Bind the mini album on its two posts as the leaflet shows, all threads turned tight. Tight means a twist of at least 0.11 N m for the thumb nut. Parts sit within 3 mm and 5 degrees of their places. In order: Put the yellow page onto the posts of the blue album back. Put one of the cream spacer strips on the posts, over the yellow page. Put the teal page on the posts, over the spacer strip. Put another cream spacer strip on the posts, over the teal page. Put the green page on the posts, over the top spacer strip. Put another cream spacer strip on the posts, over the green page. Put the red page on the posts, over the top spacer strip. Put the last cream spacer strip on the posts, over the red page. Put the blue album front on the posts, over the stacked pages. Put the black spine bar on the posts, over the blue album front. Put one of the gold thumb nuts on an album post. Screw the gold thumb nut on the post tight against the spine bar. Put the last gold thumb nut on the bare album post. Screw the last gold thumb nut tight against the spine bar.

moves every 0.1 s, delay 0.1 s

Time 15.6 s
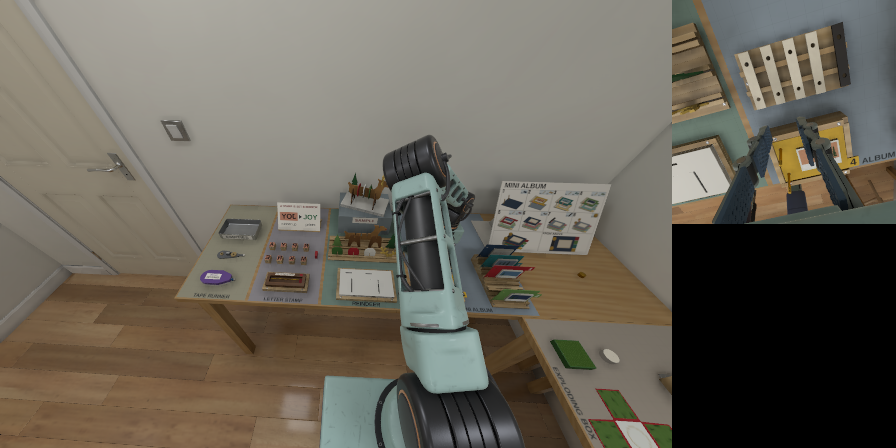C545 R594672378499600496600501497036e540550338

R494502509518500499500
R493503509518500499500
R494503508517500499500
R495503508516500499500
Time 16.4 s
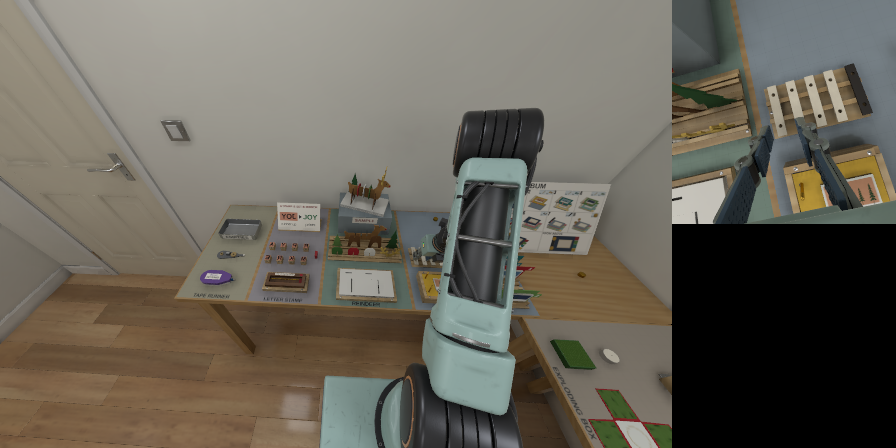C545 R588675384500591542600501498036e559533325

R496503508514500499500e487513513
R496503508515500499500
R497502506512500499500
R499501504508500499500
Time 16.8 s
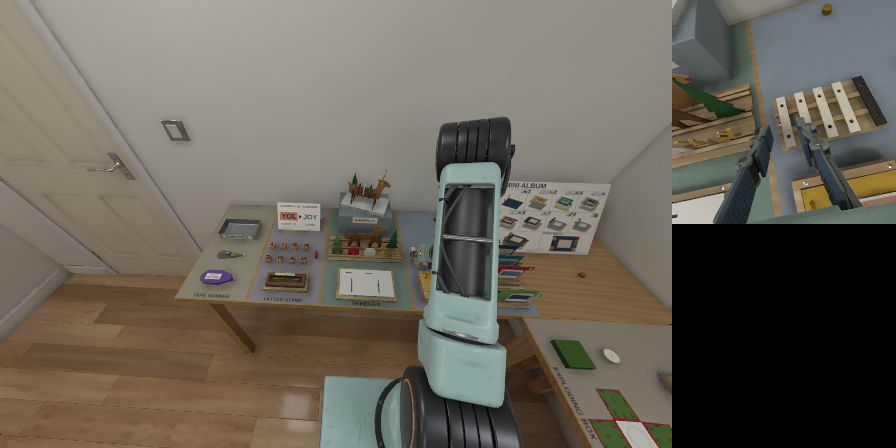C545 R586676386501580560600501498036e556538330

R500501502504500499500
hold
R499500501
hold
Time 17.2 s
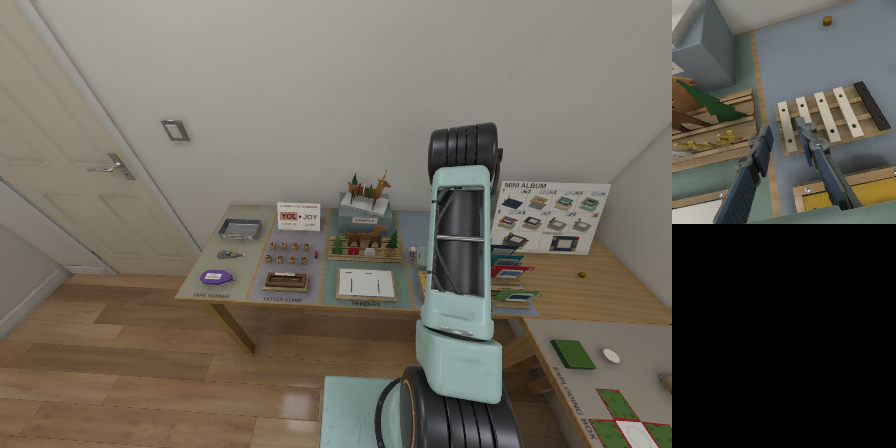C545 R586676387502577564600500498036e554541332

R500500500500500500487
R500503502
R501507506
R501511511500501501500
R501515513
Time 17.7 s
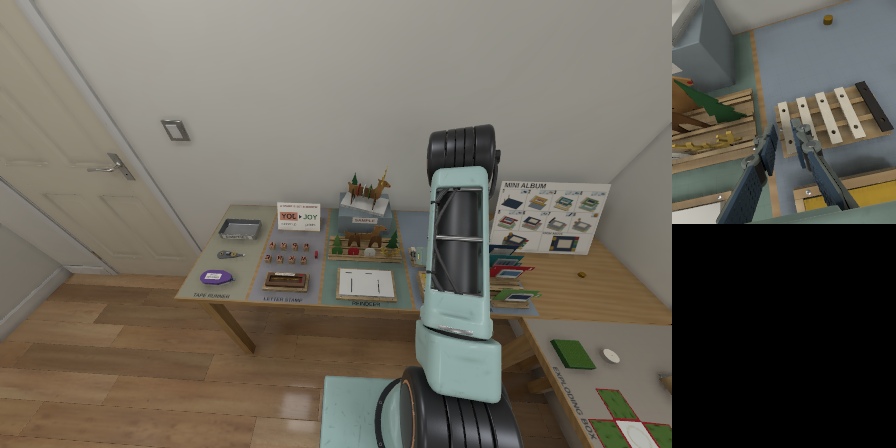C545 R586678389502577564600500498023e554542333

R501514512
R501510508
R501505504
R500502501
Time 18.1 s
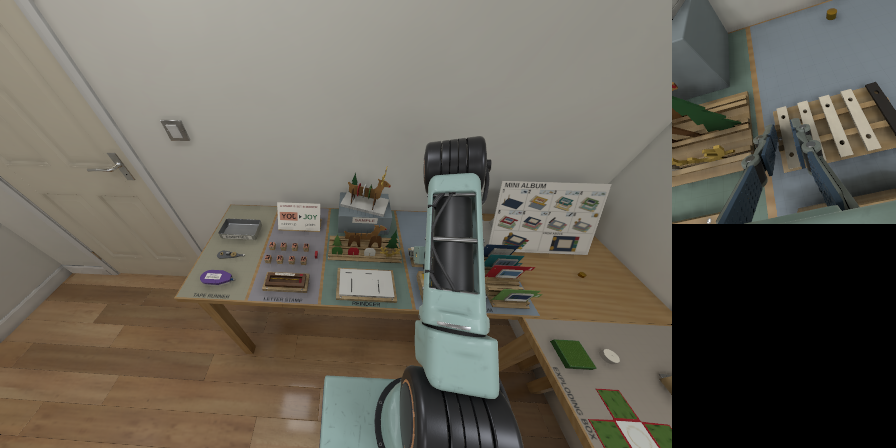C545 R586683393501577564600501497023e555548336

hold
R500500500500500500486
hold
R500500500
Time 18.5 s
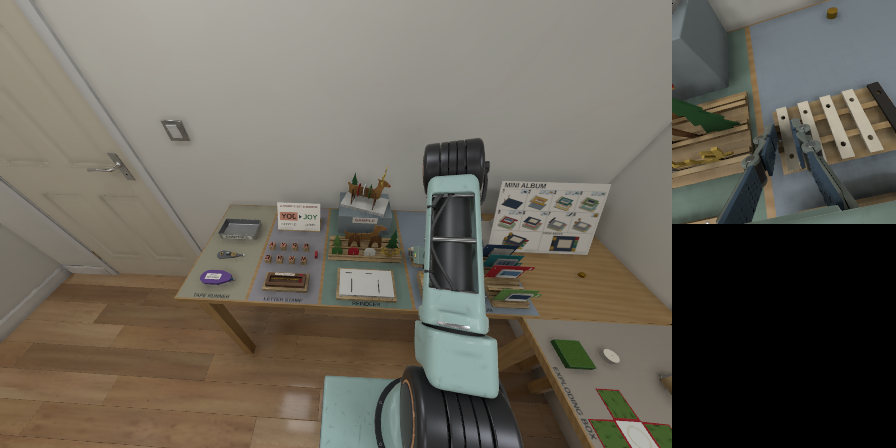C545 R586684394501577564600501497023e555549336

hold
hold
hold
R500499500
R501496500
